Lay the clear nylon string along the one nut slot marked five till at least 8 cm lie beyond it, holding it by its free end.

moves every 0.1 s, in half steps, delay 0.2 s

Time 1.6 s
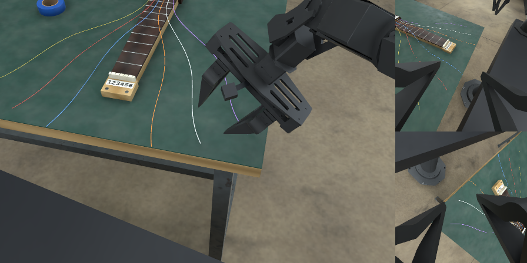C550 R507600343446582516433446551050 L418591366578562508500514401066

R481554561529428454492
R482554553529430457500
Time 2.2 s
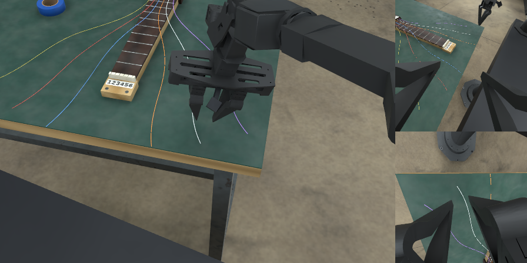C550 R503617355472596510404473493026 L418591366578562508500514401066

R492512517516474484500
R493500514512482492500
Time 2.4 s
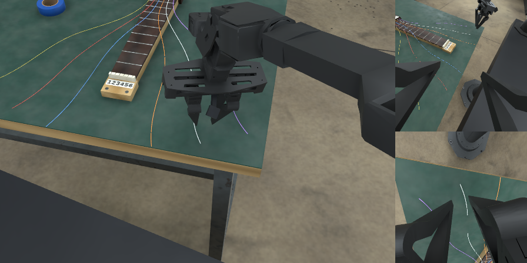C550 R503621356479597510404482479026 L418591366578562508500514401066

hold
hold
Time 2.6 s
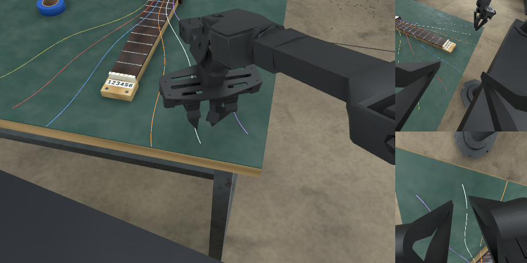C550 R503624357483598512405487472026 L418591366578562508500514401066

R492484510506498501500
hold
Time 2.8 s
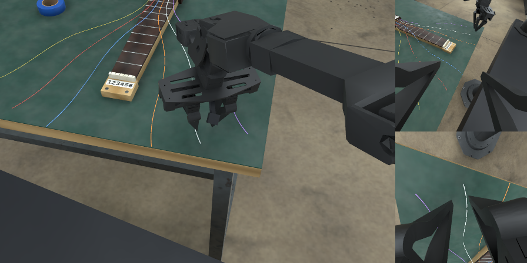C550 R503624357484598512405488470026 L418591366578562508500514401066

hold
R491484511506500501488
R487488509498504497500
R483496507491508489500
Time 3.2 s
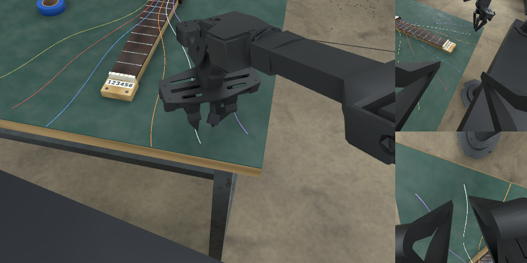C550 R503625357484598512406488469026 L418591366578562508500514401066

R478502503483510485500
R475504502482510483500
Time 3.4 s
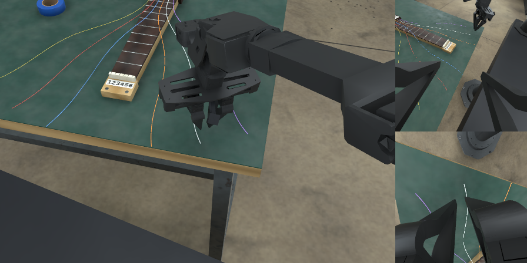C550 R503625357485598512405489470014 L418591366578562508500514401066

R478506503488508489500
R484506506
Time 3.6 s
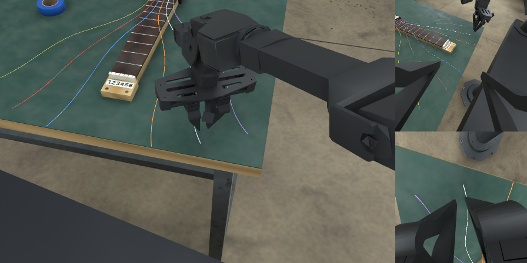C550 R502626357489599507404491474014 L418591366578562508500514401066

R490504507
R494500509
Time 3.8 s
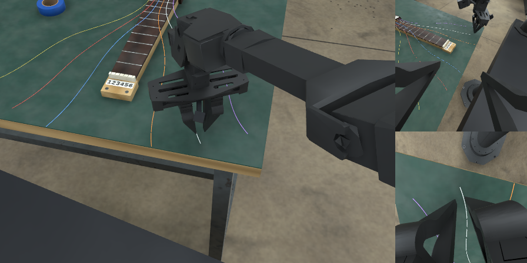C550 R501628356494600501403494477014 L418591366578562508500514401066

R494496509
hold
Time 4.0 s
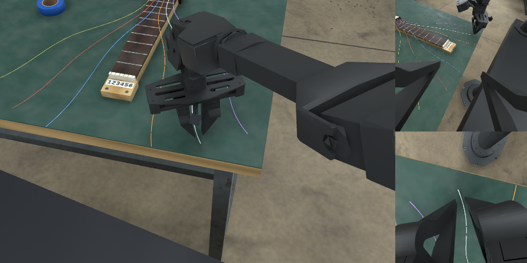C550 R500630356495600500403495477014 L418591366578562508500514401066

hold
hold
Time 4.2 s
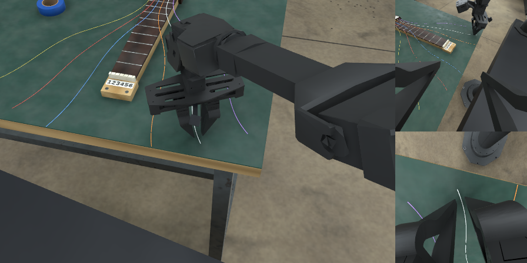C550 R500630357495600500403495477014 L418591366578562508500514401066

R496494505
R496500505
hold
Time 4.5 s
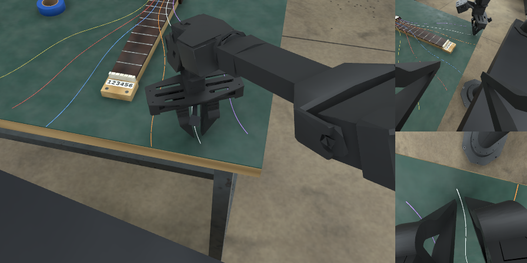C550 R500631357494600500403495477014 L418591366578562508500514401066

hold
R498496504503500501486
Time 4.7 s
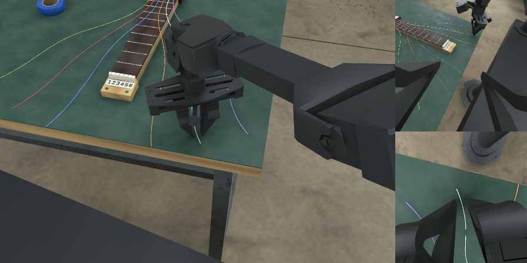C550 R500631357494600501403495477014 L418591366578562508500514401066

hold
hold
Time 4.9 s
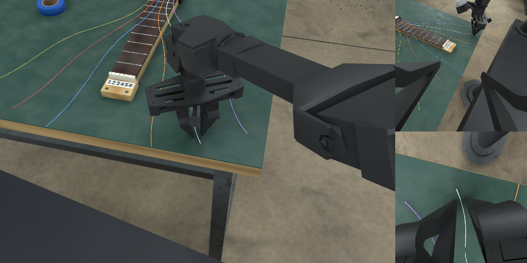C550 R500631357494600501403495477014 L418591366578562508500514401066

hold
hold
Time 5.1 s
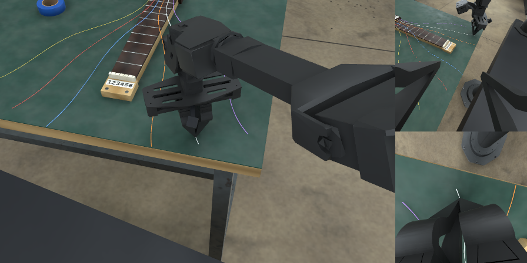C550 R499631357494600501403494477000 L418591366578562508500514401066

hold
R503482505502504503500
R499466503501510509500
R487438502499516517500
R469410501500522524500
R445392503501526531500
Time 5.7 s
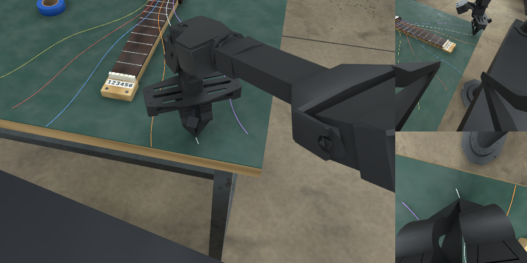C550 R499631357493600501403494478000 L418591366578562508500514401066

R423388508506528534500
R405400506507528536500
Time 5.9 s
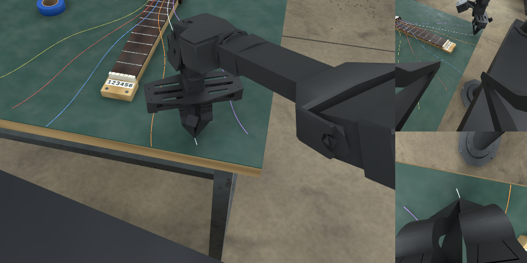C550 R498629355489599498402489483000 L418591366578562508500514401066

R391414503507526536500
R380430501507526536500
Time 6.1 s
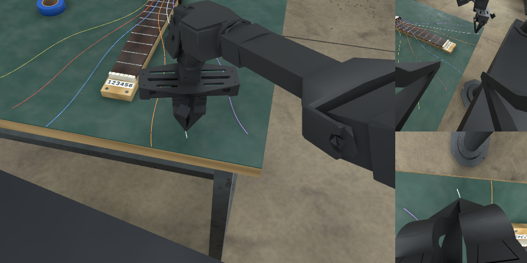C550 R494623356482598498402482492000 L418591366578562508500514401066

R379444502507526536500
R384464503505524535500
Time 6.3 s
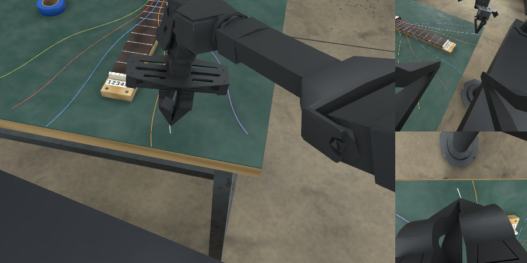C550 R487619355474597499403474500000 L418591366578562508500514401066

R390482504503524534500
R405498501503520529500
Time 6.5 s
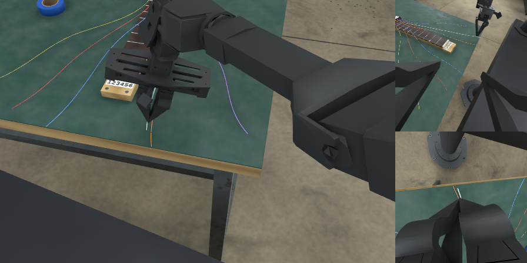C550 R478616355466594502406466507000 L418591366578562508500514401066

R415504495502516525500
R431502491501510519500
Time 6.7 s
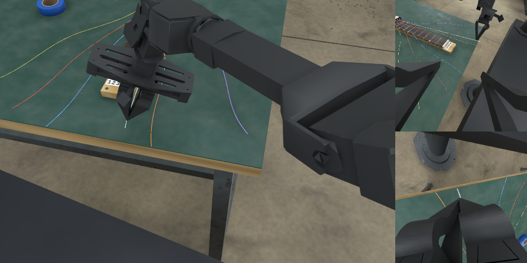C550 R471616356458591505410458513000 L418591366578562508500514401066

R447502485499506513500
R461498481
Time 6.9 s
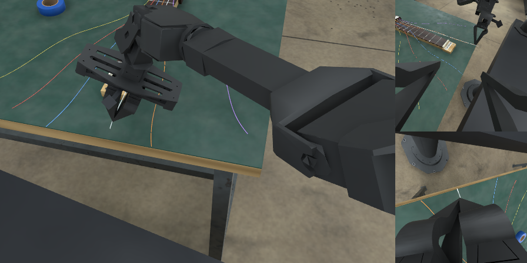C550 R465617357453588509414452518000 L418591366578562508500514401066

R467492479
hold
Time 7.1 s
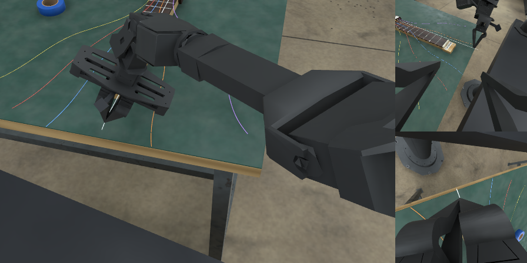C550 R463618358451586510416450521000 L418591366578562508500514401066

R471488478501496504500
hold
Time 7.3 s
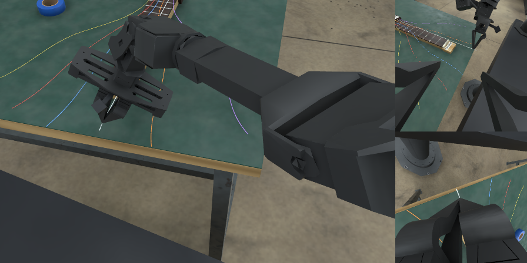C550 R462619358450586511417449522000 L418591366578562508500514401066

R473488477
hold
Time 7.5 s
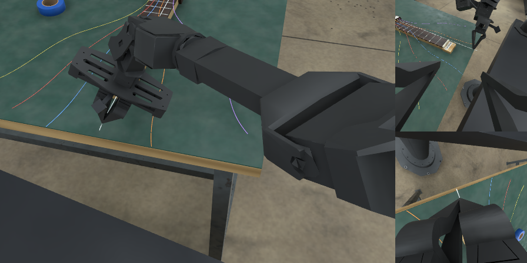C550 R462619358450586511417449522000 L418591366578562508500514401066

hold
R476494482
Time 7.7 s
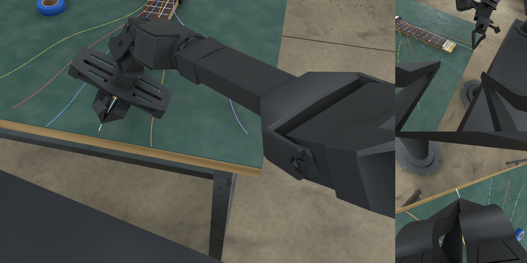C550 R462619358450586511417448522000 L418591366578562508500514401066

R478502486
R482508488
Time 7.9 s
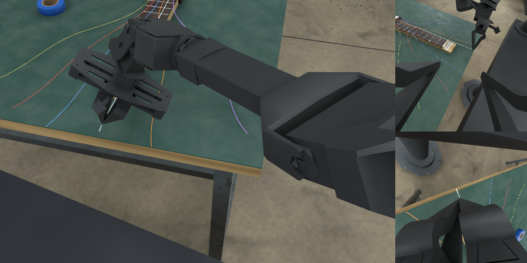C550 R462619358450586511417449522000 L418591366578562508500514401066

R484512491
R477506494
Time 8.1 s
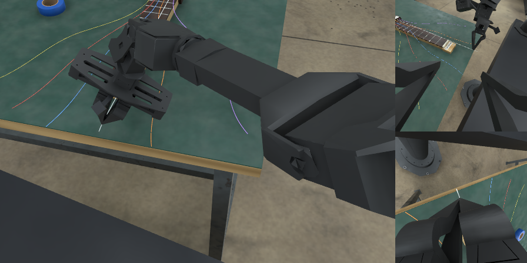C550 R462620358449586511417448522000 L418591366578562508500514401066

R468500495
R459490496
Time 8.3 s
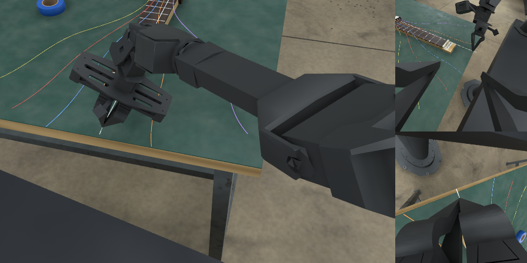C550 R462622358449586511417448522000 L418591366578562508500514401066

R453482495
R453480495
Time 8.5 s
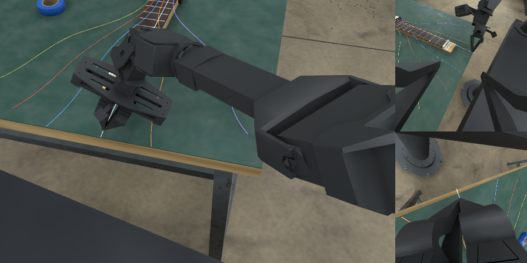C550 R462624358450586510417449522000 L418591366578562508500514401066

R458480495
R462480494
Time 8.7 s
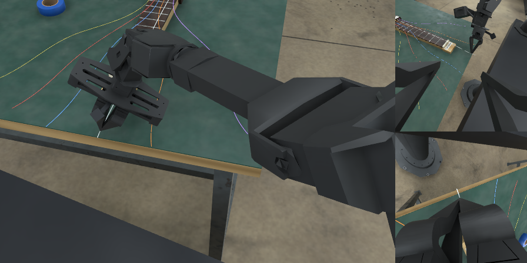C550 R460624359450586510417449522000 L418591366578562508500514401066

hold
hold
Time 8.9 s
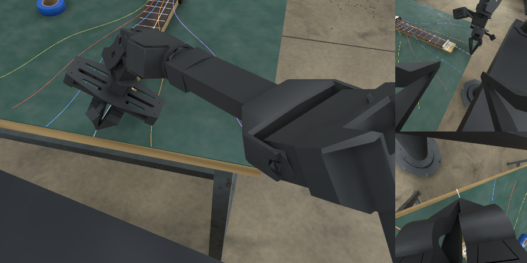C550 R458625359450586510417449522000 L418591366578562508500514401066

hold
R493476493
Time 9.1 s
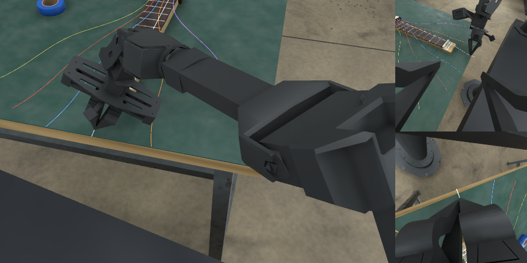C550 R457625359450586510417449522000 L418591366578562508500514401066

R508476497502496503520
R511476498
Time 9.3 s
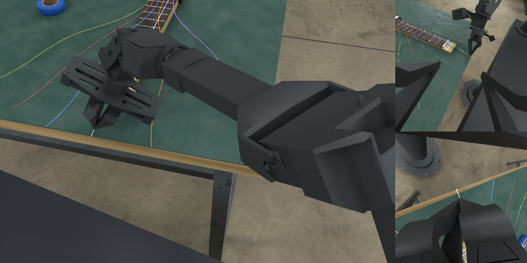C550 R457625359450586510417449522000 L418591366578562508500514401066

R507472500
hold
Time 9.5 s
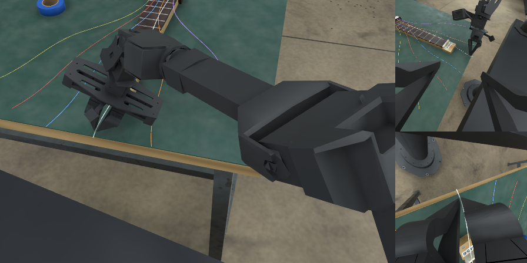C550 R458626359450586509417449522018 L418591366578562508500514401066

R501460509506500506506
R501450509
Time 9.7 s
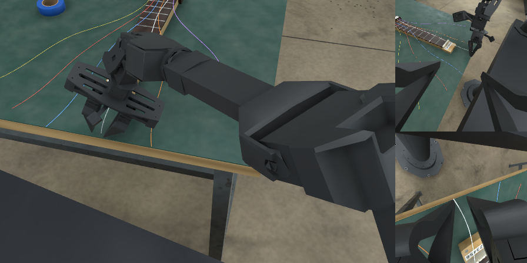C550 R459627358450586507416450521020 L418591366578562508500514401066

R501440509506502506510
R503422508
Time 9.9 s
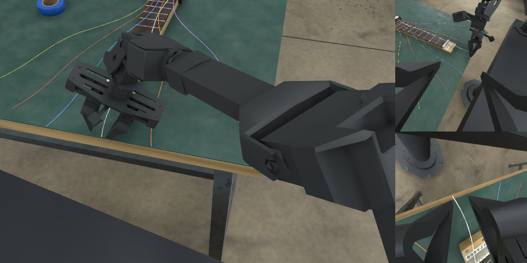C550 R459627358450586507416450522026 L418591366578562508500514401066

R505402511509502506530
R512370511
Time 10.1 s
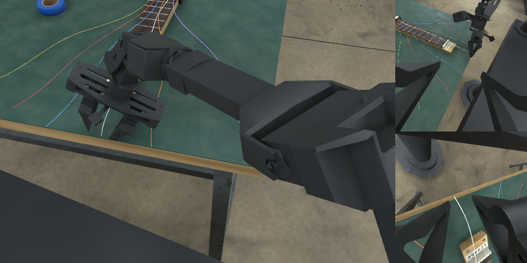C550 R459626358450587506416450522036 L418591366578562508500514401066

R515340512
R519324511
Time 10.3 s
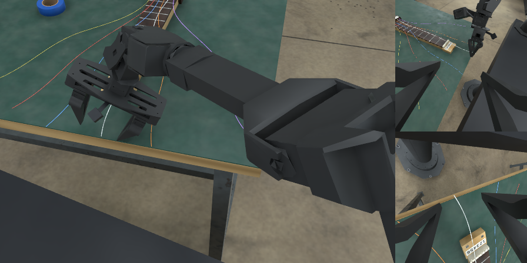C550 R460623357451587506416451522066 L418591366578562508500514401066

R520326508
R517352508
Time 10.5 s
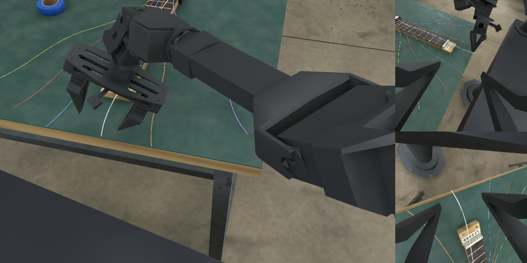C550 R461615357451587506416451522066 L418591366578562508500514401066

R513380506
R506410506
